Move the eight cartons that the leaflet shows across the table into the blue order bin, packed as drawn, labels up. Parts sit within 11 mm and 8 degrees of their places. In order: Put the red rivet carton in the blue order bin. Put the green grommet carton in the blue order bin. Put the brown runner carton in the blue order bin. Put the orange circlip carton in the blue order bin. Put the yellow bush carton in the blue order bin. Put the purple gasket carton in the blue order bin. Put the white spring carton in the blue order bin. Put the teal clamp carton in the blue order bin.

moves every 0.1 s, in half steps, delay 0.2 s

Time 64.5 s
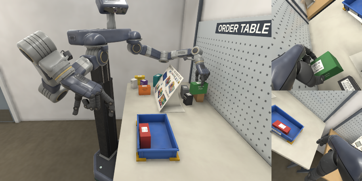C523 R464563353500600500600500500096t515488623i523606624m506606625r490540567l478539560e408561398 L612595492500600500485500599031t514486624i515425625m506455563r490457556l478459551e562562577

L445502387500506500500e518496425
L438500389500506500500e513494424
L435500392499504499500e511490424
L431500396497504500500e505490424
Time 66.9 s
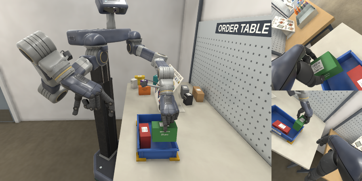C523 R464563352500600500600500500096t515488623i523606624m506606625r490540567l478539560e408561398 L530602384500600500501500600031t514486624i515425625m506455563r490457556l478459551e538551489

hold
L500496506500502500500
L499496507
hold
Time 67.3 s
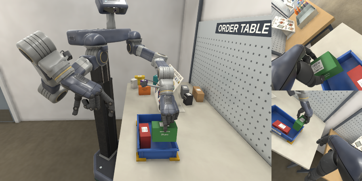C523 R464563352500600500600500500096t515488623i523606624m506606625r490540567l478539560e408561398 L530602384501600500502500600031t514486624i515425625m506455563r490457556l478459551e538551489

L499498504t503478496
hold
L499498504
L500504503500496500500
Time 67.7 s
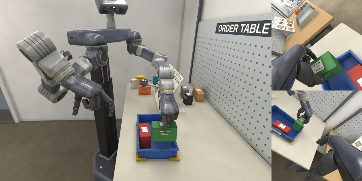C523 R464563352500600500600500500096t515488623i523606624m506606625r490540567l478539560e408561398 L530602385501600500502500600032t515486624i515425625m506455563r490457556l478459551e538551489

L501512504500492500500
L500520506
L500526506
L499534504
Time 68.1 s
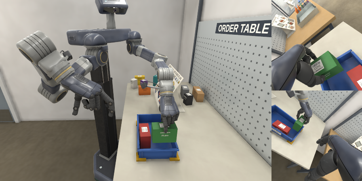C523 R464563352500600500600500500096t515488623i523606624m506606625r490540567l478539560e408561398 L530604385500600500499500600031t515486624i515425625m506455563r490457556l478459551e538552489

L497542503
L499550504t500478496
L500550503
L500546503
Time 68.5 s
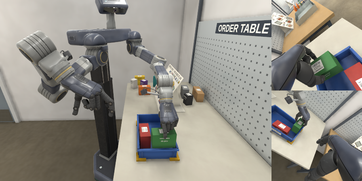C523 R464563352500600500600500500096t515488623i523606624m506606625r490540567l478539560e408561398 L530613385500600500499500600031t515486624i515425625m506455563r490457556l478459551e536556489

L499538504
L500528506
L499518504
L499510504
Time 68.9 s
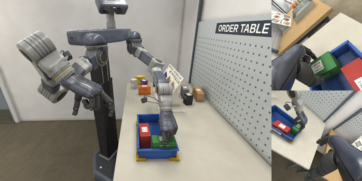C523 R464563352500600500600500500096t515488623i523606624m506606625r490540567l478539560e408561398 L531624385500600500499500600031t514486624i515425625m506455563r490457556l478459551e532560488

hold
hold
hold
Le500488494
Le503480494
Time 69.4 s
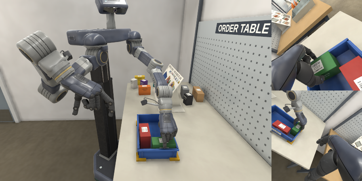C523 R464563352500600500600500500096t515488623i523606624m506606625r490540567l478539560e408561398 L531626385500600500499500600031t514486624i515425625m506455563r490457556l478459551e531561488

hold
Le500484494
hold
hold
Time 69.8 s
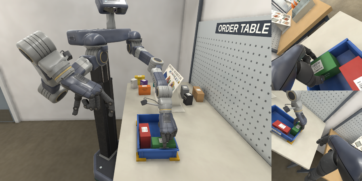C523 R464563352500600500600500500096t515488623i523606624m506606625r490540567l478539560e408561398 L530626385500600500499500600031t514486624i515425625m506455563r490457556l478459551e532559488

hold
Lt502484498i502516497
L499496504t501495500i501505500
L499494504t500501500i500499500
L499492504t500502500i500498500
L499482504t500503500i500497500
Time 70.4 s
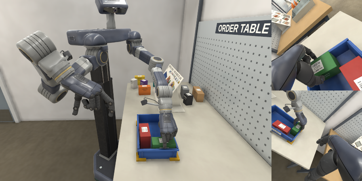C523 R464563352500600500600500500096t515488623i523606624m506606625r490540567l478539560e408561398 L531626385500600500499500600033t514487624i515424625m506455563r490457556l478459551e532557487

L500468506t500504500i500496500m500500501e511478500
L509454514500498500500t500507500i500491500m500501505r500500503l501502503
L521446527500494500500t501504500m500502507r500501504l500502505
L544450546500490500500m500501507r500502507
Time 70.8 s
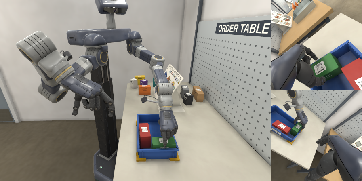C523 R464563352500600500600500500096t515488623i523606624m506606625r490540567l478539560e408561398 L531621385501600500499500600039t514491624i515419625m506455563r490457556l478459551e534555488

L564460566501484501500m500500506r500501504
L580472581501478501500l501500502e577476573
L587480588500476500500m500500503r500500502e571474576
L590488591500476500500l500500502e561480577
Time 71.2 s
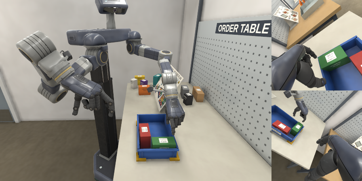C523 R464563352500600500600500500096t515488623i523606624m506606625r490540567l478539560e408561398 L542611396500600500488500599045t515495624i515413625m506457572r490459563l478461556e549549497

L590492591501474501500r500500502l500500502e552486584
L588494593501472501500r500501501e543488582
L588492593500472500500r500501501e536490580
L587492594500472500500r500501501l500500501e529490576
